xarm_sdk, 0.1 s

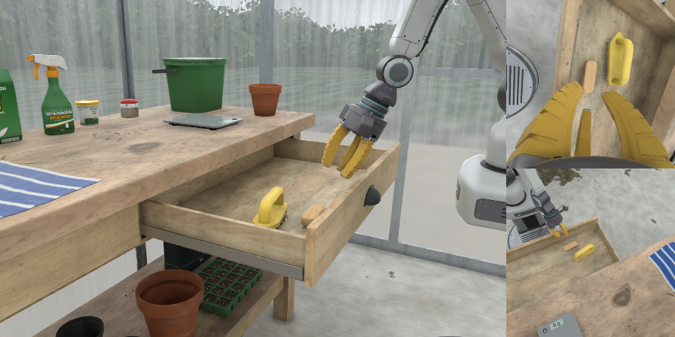R 420 180 139, 39 19 -90, 78 44 44, 36. Camera 144 1074 411, 47 -84 -28, -87 -49 1
arm.set_servo_cartesian([420.3, 180.0, 139.2, 154.1, 1.3, 118.9])
arm.set_gripper_position(308)

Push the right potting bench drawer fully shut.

arm.set_servo_cartesian([370.7, 181.9, 139.1, 159.1, 1.2, 122.8])
arm.set_gripper_position(65)
